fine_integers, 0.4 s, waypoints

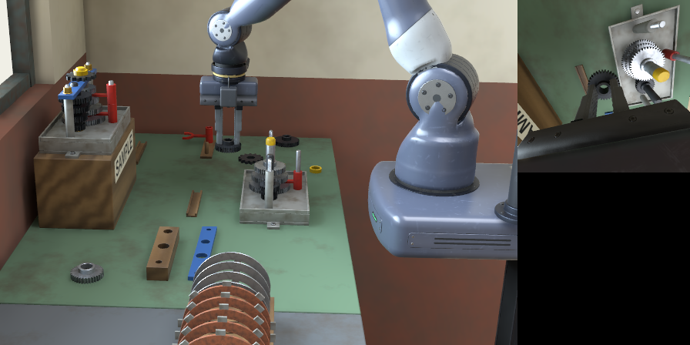R 448 -145 131, 1 -1 -100, -100 -3 -1, 23. Camera 368 1437 669, 1 -93 -36, -100 -2 2
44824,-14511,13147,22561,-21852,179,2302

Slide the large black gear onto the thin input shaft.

36822,-8916,15806,22119,-22317,132,1326
